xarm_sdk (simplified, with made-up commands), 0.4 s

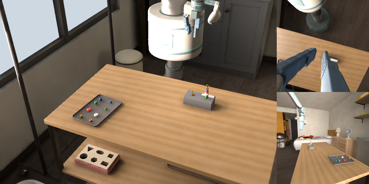R 342 299 303, -6 -7 -100, -13 99 -7, 21. Base. Camera 1719 968 989, -67 -49 -56, -58 82 -3
arm.set_servo_cartesian([341.8, 298.8, 302.6, -176.2, -3.9, -172.9])
arm.set_gripper_position(197)
base.move(0.0, 0.0, 0.0)

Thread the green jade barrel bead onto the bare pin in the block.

arm.set_servo_cartesian([399.8, 249.9, 265.3, -170.5, -12.0, -160.1])
